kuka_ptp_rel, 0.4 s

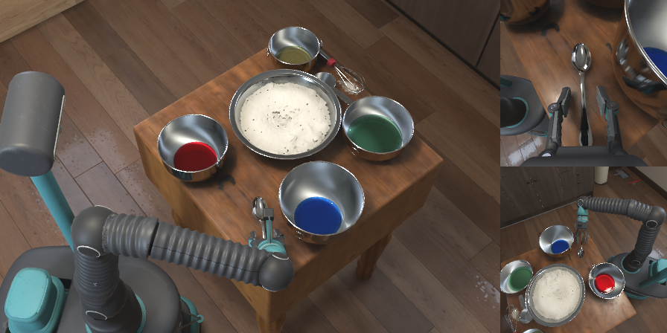R joints 5 4 97 42 94 -111, 477 122 825, -16 68 -71, 97 23 0, 44. Torso joints 155. Camera 542 -569 2252, -7 53 -85, 99 13 -1

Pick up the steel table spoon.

PTP_REL {A1 -0.06, A2 0.04, A3 0.32, A4 0.00, A5 -0.31, A6 -0.20}
GRIP(3.8)
